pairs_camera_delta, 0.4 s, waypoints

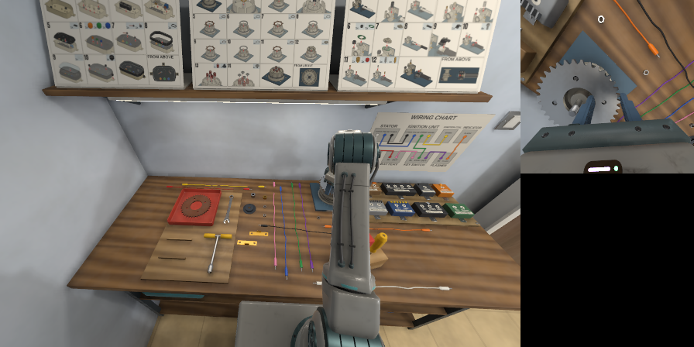R 339 76 905, 0 75 66, -69 48 -54, 46. Base. Head 2 41. Camera 760, 0 -75 -66

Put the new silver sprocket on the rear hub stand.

position x=+0 y=+1 z=+0 rotation rx=+0.2 ry=+0.3 rz=-0.2 grip=-10 | base forward=+0 left=+0 turn_left=+0.0
